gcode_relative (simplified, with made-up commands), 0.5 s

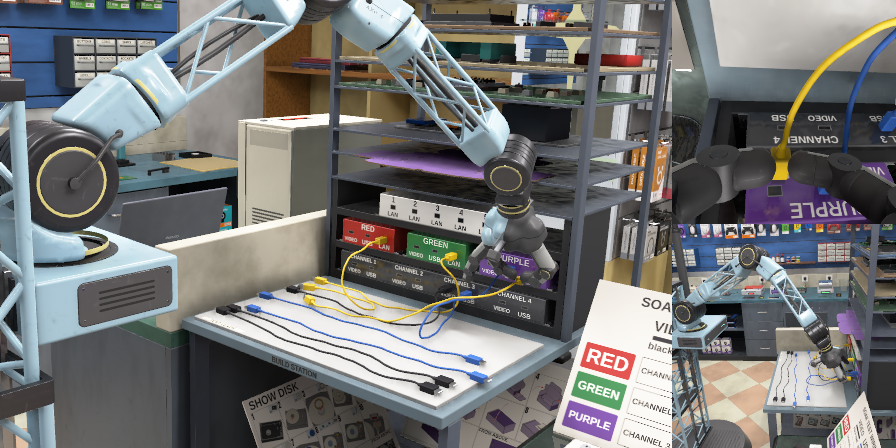R 905 -217 131, 46 14 -87, -12 99 10, 7, tips 0 -18 158, 30 95 176, 0 13 161, -30 107 171. Base. Camera -443 -998 579, 71 67 -23, 69 -72 3

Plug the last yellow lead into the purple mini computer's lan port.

G91 G1 X18.6 Y1.1 Z0.1 A-0.4 B0.2 C0.0 S0.0
